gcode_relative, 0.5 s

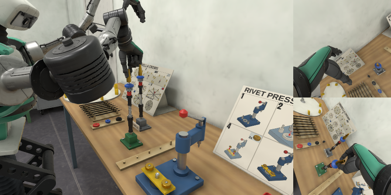R 477 -79 317, 0 -1 -100, 74 68 -1, 4, tips 15 33 124, 16 58 126, 7 45 64, -10 42 57, -22 41 52. L 599 157 534, 0 0 -100, -100 0 0, 96, tips 15 12 123, 21 -106 124, 4 -106 125, -13 -107 122, -28 -104 102. Base. Camera 211 -779 468, 42 85 -32, 90 -45 -1

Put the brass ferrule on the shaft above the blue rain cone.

T1 G91 G1 X-0.1 Y-1.3 Z-3.6 A0.0 B0.0 C-10.0 S0.0
T1 M100 (thumb) 2.0 3.2 -0.5
T1 M100 (index) 1.0 -0.8 0.0
T1 M100 (ring) 0.1 1.2 -1.0
